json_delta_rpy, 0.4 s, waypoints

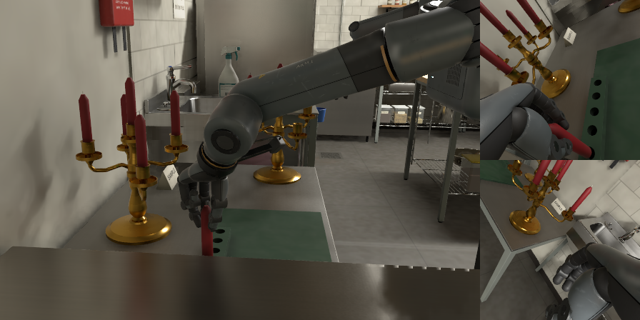R 265 -648 1025, 0 -1 -100, 91 42 -1, 29, tips 17 24 123, 26 70 124, 6 70 124, -13 40 67. L 624 318 942, -1 -1 -100, -65 76 0, 12, tips 17 -32 123, 25 -60 125, 6 -60 125, -13 -42 57. Base. Camera 510 1035 1280, 8 -95 -30, -100 -8 1

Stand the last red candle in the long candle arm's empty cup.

{"right": {"position": {"x": -0.2, "y": -0.2, "z": -0.1}, "grip": 0.31, "thumb": {"thumb_x": 0.1, "thumb_y": 0.3, "thumb_z": 0.0}, "index": {"index_x": -0.6, "index_y": -0.8, "index_z": 0.0}, "middle": {"middle_x": 0.0, "middle_y": -0.7, "middle_z": 0.0}, "ring": {"ring_x": 0.0, "ring_y": -0.1, "ring_z": -0.1}}, "left": {"position": {"x": -20.1, "y": -56.3, "z": 61.8}, "rotation": {"roll": 0.0, "pitch": 0.1, "yaw": 0.0}, "grip": 0.00, "thumb": {"thumb_x": 1.1, "thumb_y": -13.6, "thumb_z": -4.0}, "index": {"index_x": -1.0, "index_y": 7.7, "index_z": -2.4}, "middle": {"middle_x": 0.0, "middle_y": 8.0, "middle_z": -3.3}, "ring": {"ring_x": 0.0, "ring_y": -1.0, "ring_z": -1.0}}}
